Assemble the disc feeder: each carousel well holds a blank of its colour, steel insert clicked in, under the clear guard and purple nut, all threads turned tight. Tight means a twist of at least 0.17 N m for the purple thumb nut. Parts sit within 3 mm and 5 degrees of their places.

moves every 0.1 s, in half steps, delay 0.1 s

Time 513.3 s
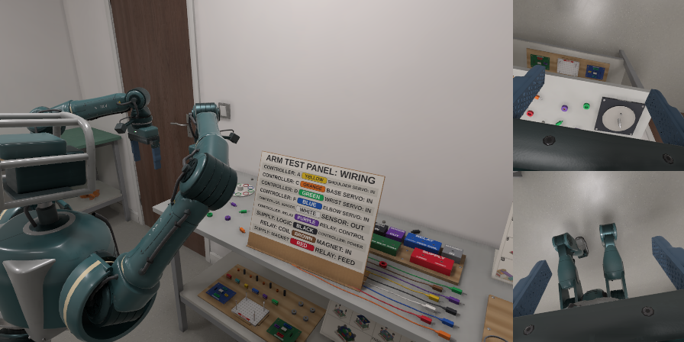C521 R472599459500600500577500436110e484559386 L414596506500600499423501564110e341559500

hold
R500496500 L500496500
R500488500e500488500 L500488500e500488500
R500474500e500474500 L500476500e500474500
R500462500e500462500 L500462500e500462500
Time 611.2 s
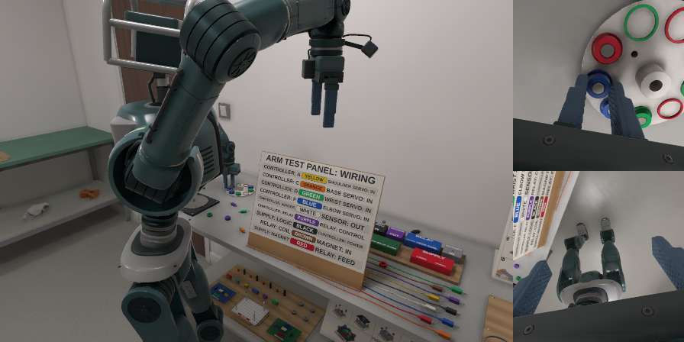C521 R540540425500600500504500400110e494500367 L470673623501600501595500469024e443556590

L500506500
L500504500
hold
hold
L500502500498500500510
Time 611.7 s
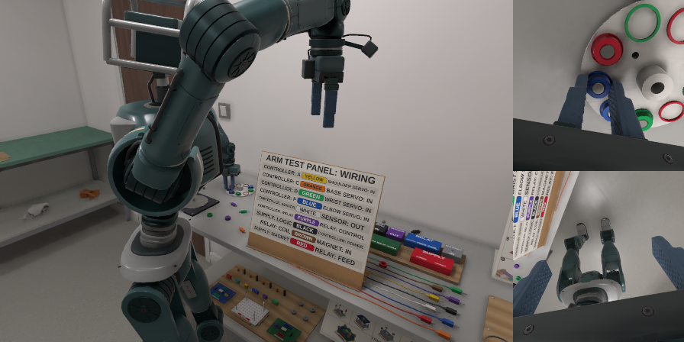C521 R540540424500600501504501400110e494500367 L470674623501600501595500469024e444556590

L500502500498500500509
hold
L500498500
L500490500
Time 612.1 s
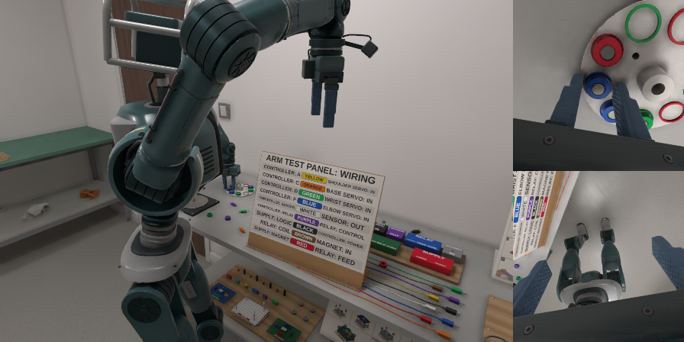C521 R540540425500600500504500400110e494501367 L470674623501600500595499469033e444557590

L500484500
L498486500
hold
L500496500
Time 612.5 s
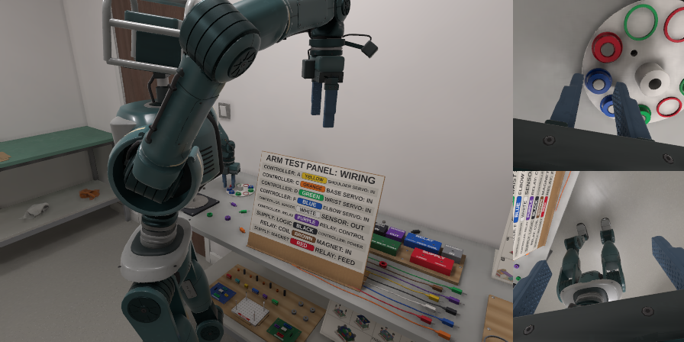C521 R540540425500600500504500400110e494500367 L469671623501600500595499469033e442555590

L500498500500500500467
hold
hold
hold
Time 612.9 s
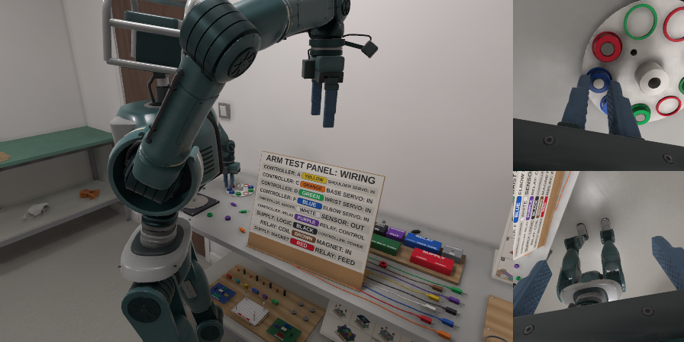C521 R540540425500600500504500400110e494500367 L469671623501600500595499469015e442554590

hold
hold
L500502500
L500506500
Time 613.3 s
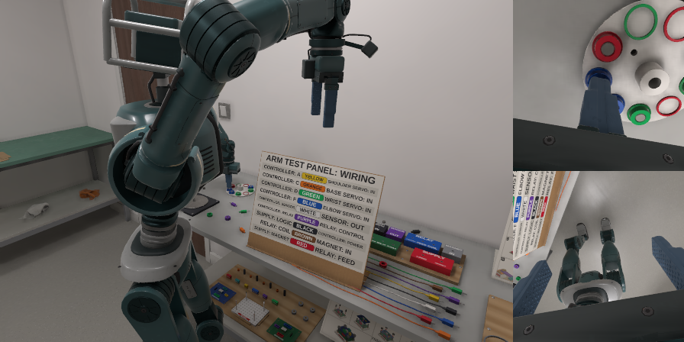C521 R540540425500600500504500400110e494500367 L469671623501600500595499469000e442554590

L502514500
L502522500
L502526500
L500516500
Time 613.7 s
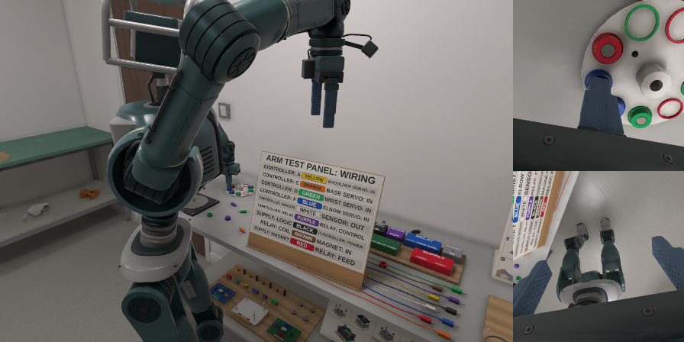C521 R540540424500600501504501400110e494500367 L469672623501600500595499469000e443556590

L500506500
L500504498
hold
hold
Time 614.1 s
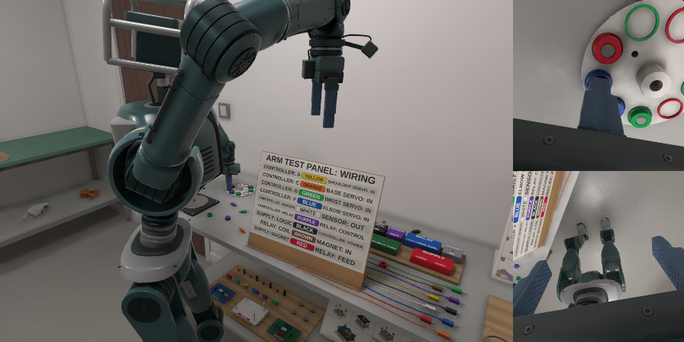C521 R540540425500600500504500400110e494501367 L469672623501600500595500469000e443555590

L500504500
L500502500
L500498500
L500490500
L500472498e482484497
L504458492500502500527e472472493
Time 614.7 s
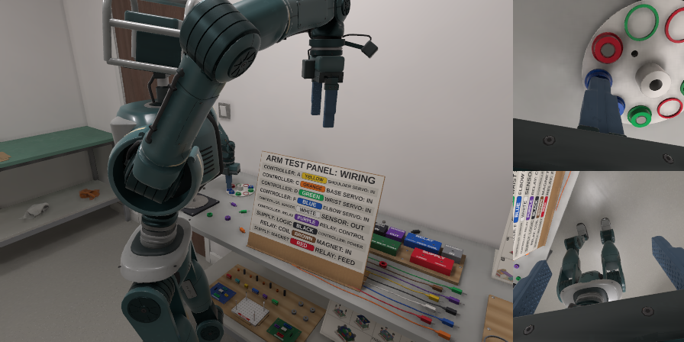C521 R540540425500600500504500400110e494500367 L469671623501600500595499469000e443555590

L519452467500512502500e472464491
L538456435498524502500
L551470412498532502500
L557484400498534500500
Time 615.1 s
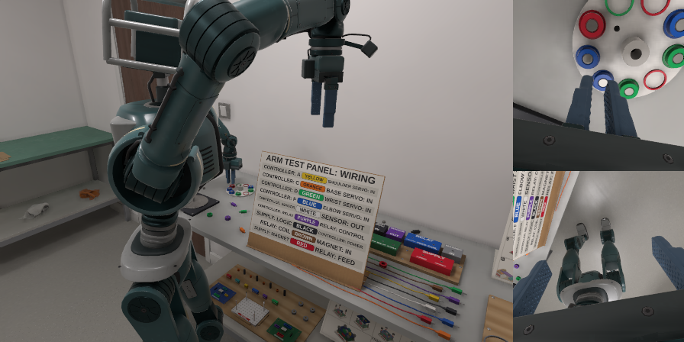C521 R540540425500600500504500400110e494500367 L473662616500600500592500461019e437548588

L558494394500534500500
L556498396500532500500
L558502394500532500500
L558504396500532498500
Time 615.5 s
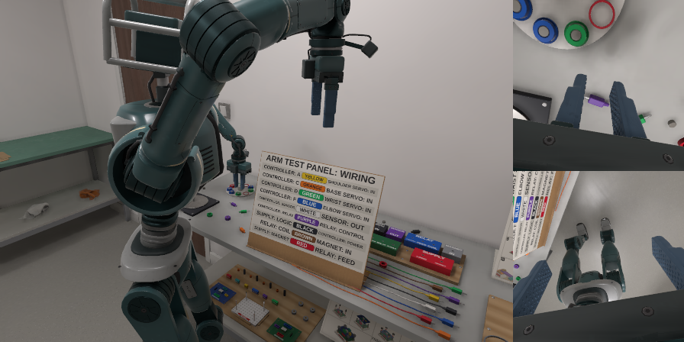C521 R540540425500600500504500400110e494500367 L485660594499600500580500439027e439547588

L556506394500532498500
L556510398502530498500
L551518406502526500500
L545524417500524500500
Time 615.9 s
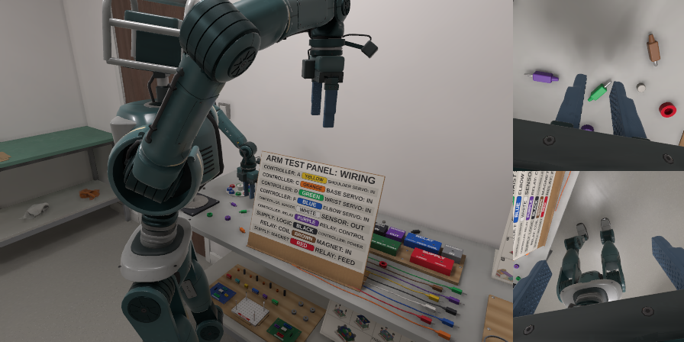C521 R540540425500600500504500400110e494500367 L497661572500600500563500423027e446555590

L530526445498516500500
L517524469500508500500
L506516488500504500500
hold
